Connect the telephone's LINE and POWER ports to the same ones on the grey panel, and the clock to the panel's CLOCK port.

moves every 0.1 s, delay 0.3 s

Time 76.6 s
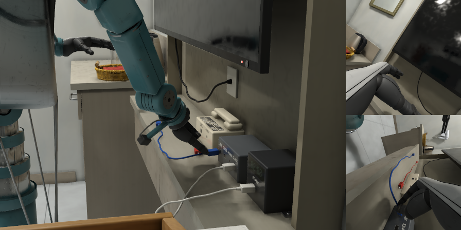C514 R518591520567574507489501599000t514537624i517551625m507545563e466492466 L439545649585518451449512415096t515512623i521394624m504394625e317549631

R504498502
hold
hold
R505498502
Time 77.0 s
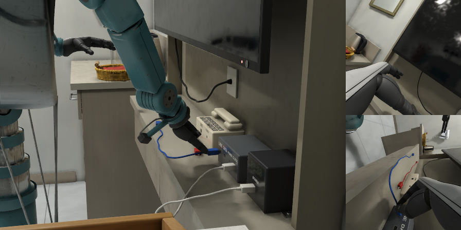C514 R518591520567574506489501599000t515537624i517551625m507545563e466492466 L439544649585518451449512415096t515512623i521394624m504394625e317549631

R507497502t502519493i503483492
R509497502
R511497503
R511497503
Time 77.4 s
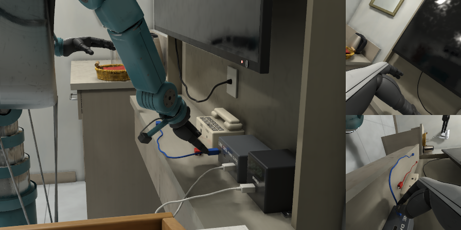C514 R519591521567574506489501599000t515537624i517551625m507545563e466492466 L439544649585518451449512415096t515512623i521394624m504394625e317549631

R511497502
hold
hold
hold
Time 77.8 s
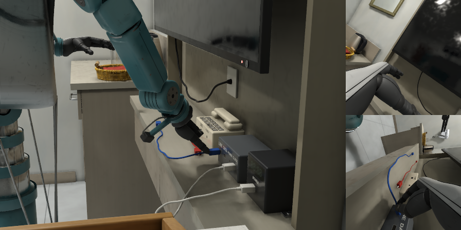C514 R520590521567574506489501599000t518537624i519550625m507545563e465494465 L439544649585518451449512415096t515512623i521394624m504394625e317549631

hold
R506498501t499517494i501484493
R504499501t499516494i501485494
R502500500t499515495i501486494
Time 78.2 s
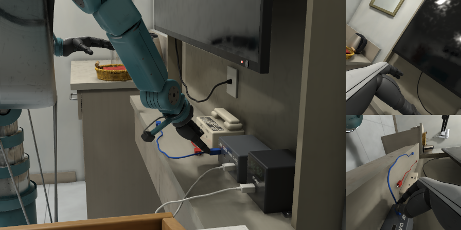C514 R520590521567574506489501599000t518537624i519550625m507545563e465494465 L439544649585518451449512415096t515512623i521394624m504394625e317549631

R501499500
R499500500
R496501499i501487495
Rt500514495i500488495
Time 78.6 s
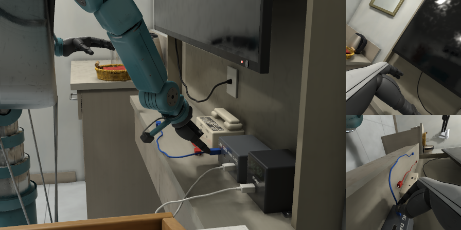C514 R520590521567574507489501599000t516537624i518550625m507545563e465493466 L439545649585518451449512415096t515512623i521394624m504394625e318549631

Rt500514495
R497501500
hold
hold
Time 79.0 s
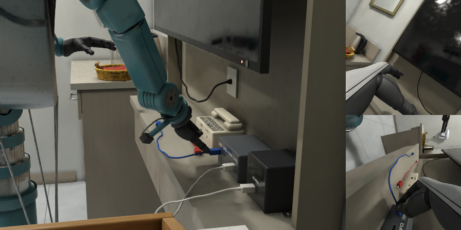C514 R520590521568573507489501599000t516537624i519549625m507545563e466492466 L440545649585518451449512415096t515512623i521394624m504394625e318549631

Rt501508497i500497498m499499502
R498501500t500498499i498509501m499499506
Rt500492500i497516501m499499510
Rt501491501i498517501m500500509
Rt500492501i499512501
